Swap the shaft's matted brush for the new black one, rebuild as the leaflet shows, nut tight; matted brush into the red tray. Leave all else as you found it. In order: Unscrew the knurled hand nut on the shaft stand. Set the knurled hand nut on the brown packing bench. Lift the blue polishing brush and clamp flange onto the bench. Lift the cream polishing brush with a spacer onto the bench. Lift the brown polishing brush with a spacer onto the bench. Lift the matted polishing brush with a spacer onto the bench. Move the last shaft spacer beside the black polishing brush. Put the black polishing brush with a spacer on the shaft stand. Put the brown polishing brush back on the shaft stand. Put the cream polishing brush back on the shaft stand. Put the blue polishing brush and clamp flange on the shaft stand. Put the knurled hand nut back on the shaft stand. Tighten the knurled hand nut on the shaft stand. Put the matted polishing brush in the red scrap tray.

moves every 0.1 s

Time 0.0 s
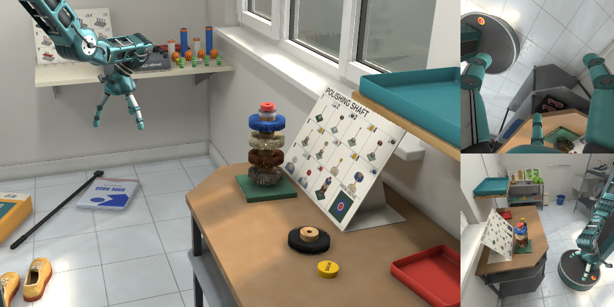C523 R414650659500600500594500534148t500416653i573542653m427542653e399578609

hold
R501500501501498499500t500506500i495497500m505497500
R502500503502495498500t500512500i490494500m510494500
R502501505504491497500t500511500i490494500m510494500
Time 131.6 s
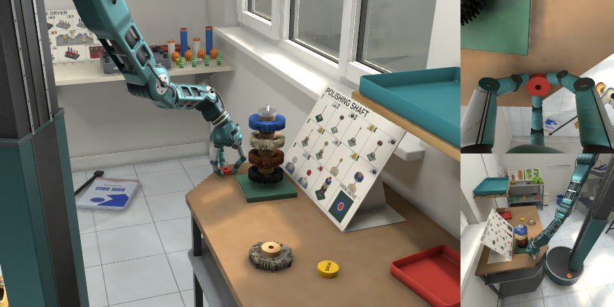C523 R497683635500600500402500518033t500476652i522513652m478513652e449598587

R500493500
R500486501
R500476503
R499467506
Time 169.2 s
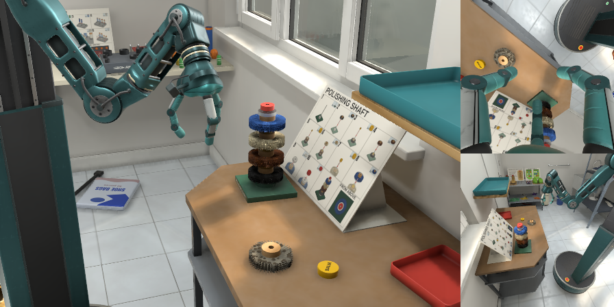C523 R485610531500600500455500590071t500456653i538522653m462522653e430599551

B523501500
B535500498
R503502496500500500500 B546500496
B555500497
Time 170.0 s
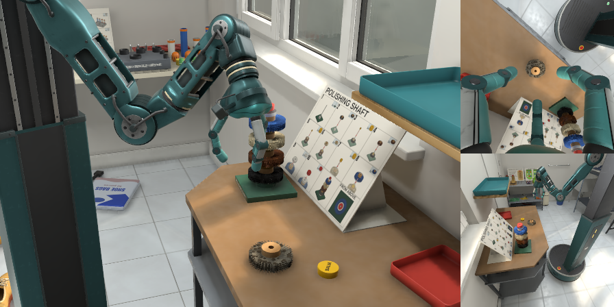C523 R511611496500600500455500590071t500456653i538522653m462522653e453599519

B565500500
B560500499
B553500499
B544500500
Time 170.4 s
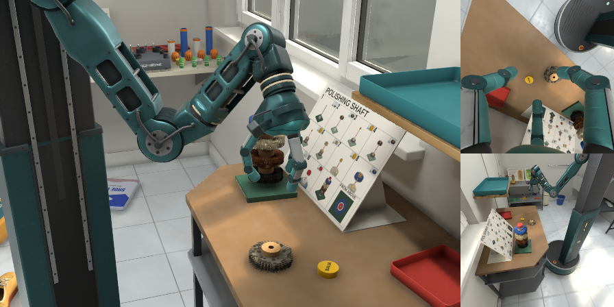C523 R526611476500600500456500590071t500456653i538522653m462522653e468599498

B533500500
B521500500
hold
hold
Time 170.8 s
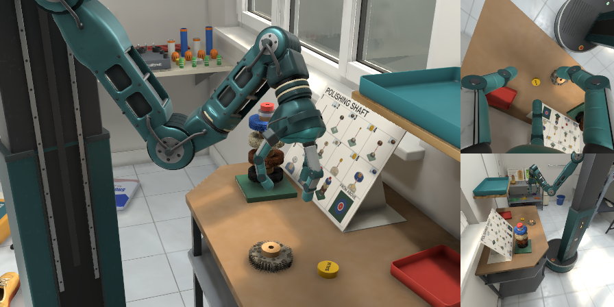C523 R530611469500600500456500590071t500456653i538522653m462522653e474599490

hold
hold
hold
hold
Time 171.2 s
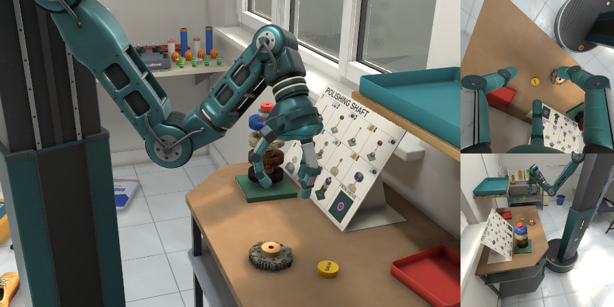C523 R529611471500600500456500590071t500456653i538522653m462522653e474599490

hold
hold
hold
R499499505499497498500t500502499i497498499m503498499
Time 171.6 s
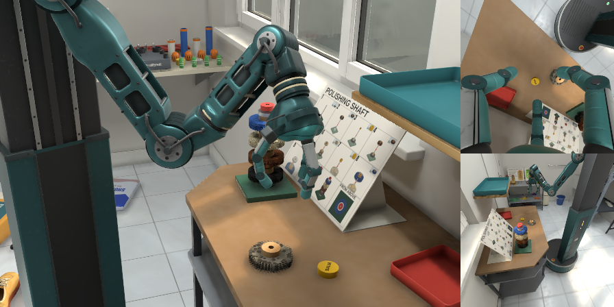C523 R529611471501600500455500589071t500456653i538522653m462522653e474599490

R499498510498494497500t500506499i492495498m508496499
R499497518496490495500t500502500i497498500m503499500
R499495524495487493500i502501501m499501501
R497495527494486492500t500498501i504502501
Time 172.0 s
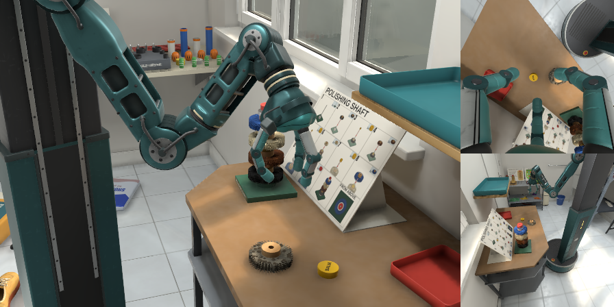C523 R529609479509599495443510581065t500459652i535520653m465520653e470601494

R497495527494485492500
R498496527495485492500
R499496526495485492500
R498495526495485492500
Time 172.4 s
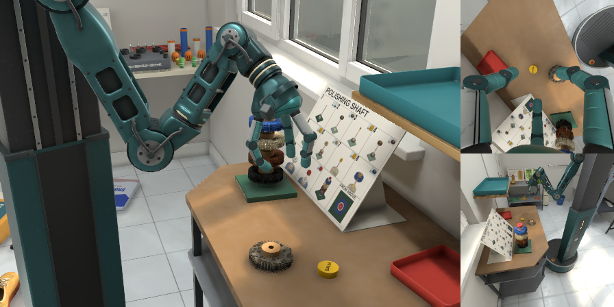C523 R529607488521597490430522568067t500458653i536521653m464521653e462605499

R498495526494485492500
R498495527494485492500
R498496526495485492500
R498496526495485492500
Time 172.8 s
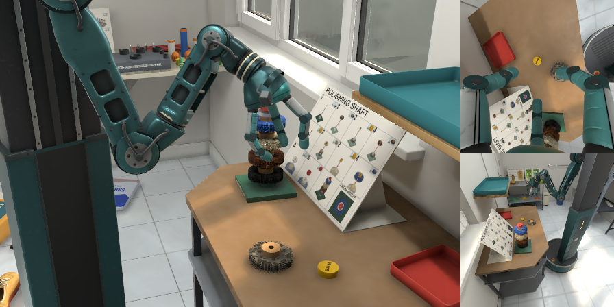C523 R528605499534593488421536549067t500458653i536521653m464521653e453607502

R498496526495485492500
R498496526495485492500
R498496526495485492500
R498496526495485492500
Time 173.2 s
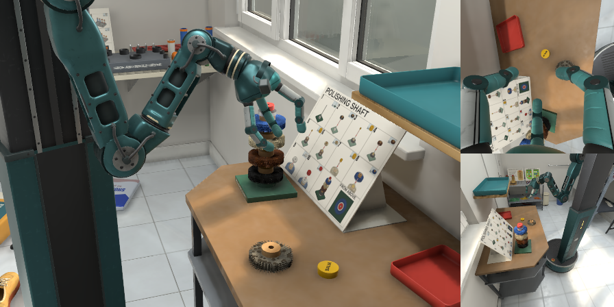C523 R528603512549587490417550525067t500458653i536521653m464521653e445609502

R498495525495486492500
R498496519496488494500
R499498513497492496500
R500500507499496498500
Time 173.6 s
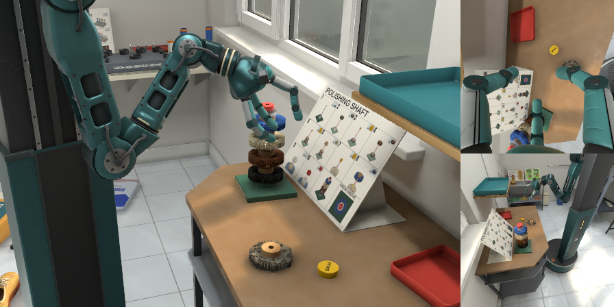C523 R527602519556582492418557510067t500458653i536521653m464521653e440610500

R501500503500498499500
R500500500
hold
hold
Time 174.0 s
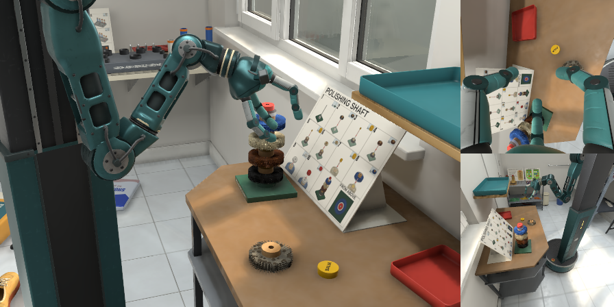C523 R527602519557582493419557509067t500458653i536521653m464521653e440610500

R500502500
R500506500e500506500
R500511500e501512501
R500516500e501517501
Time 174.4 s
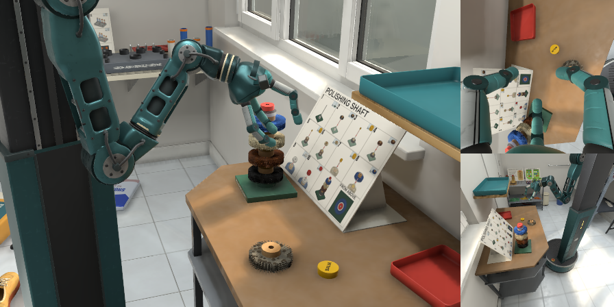C523 R527604519557582493419557510067t500458653i536521653m464521653e440613500

R500519500e500519500
R500523500e498521499
R500527500e496522498
R500525500e498522499
